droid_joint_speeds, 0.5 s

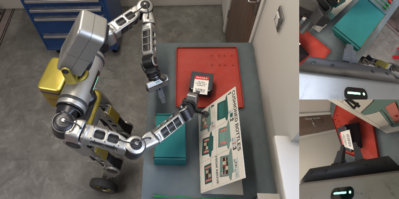R joints 72 4 -91 59 -62 28 33, 544 175 112, 18 84 -51, 2 -53 -85, 25. L joints 94 59 -109 135 -123 43 38, 384 95 147, 40 -50 -77, -78 -62 0, 0. Torso joints 445. Base. Camera 587 -654 1438, -18 49 -85, 97 23 -7

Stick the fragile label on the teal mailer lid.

[-0.12, -0.32, 0.12, -0.48, 0.06, 0.09, -0.27, 0.77, 0.00, 0.00, 0.00, 0.00, 0.00, 0.00, 0.00, 1.00, 0.000, 0.000, 0.000, 0.000]
